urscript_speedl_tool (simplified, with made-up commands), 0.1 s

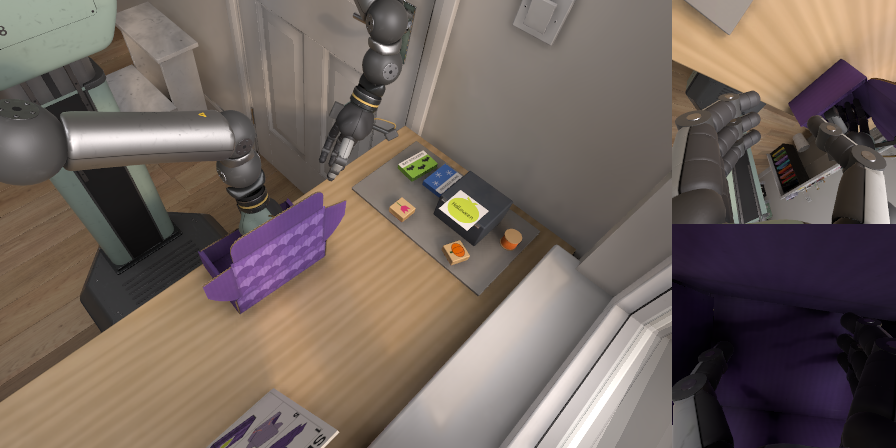R -83 805 455, 25 93 -26, -61 -5 -79, 109, tips 0 -64 145, 23 63 146, 0 63 147, -23 66 146. L 28 719 637, -37 86 -36, -3 -40 -91, 48, tips 0 34 144, 23 -32 146, 0 -32 146, -23 -32 146. Base. Camera 1608, 4 83 56, 100 -5 0

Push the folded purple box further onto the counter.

right: speedl(in_tool([0.102, 0.027, 0.042, 0.06, 0.01, -0.12]), a=5)
right: rq_move(65)
right: set_thumb([0.000, 0.000, 0.000])
right: set_index([0.000, 0.000, 0.000])
right: set_middle([0.000, 0.000, 0.000])
right: set_ring([0.000, -0.011, -0.001])
left: speedl(in_tool([0.053, -0.001, -0.065, 0.33, 0.70, -1.14]), a=5)
left: rq_move(146)
left: set_thumb([0.000, 0.026, 0.000])
left: set_index([0.000, -0.036, 0.000])
left: set_middle([0.000, -0.036, 0.000])
left: set_ring([0.000, -0.036, 0.000])
set_base([0.000, 0.000, 0.00])
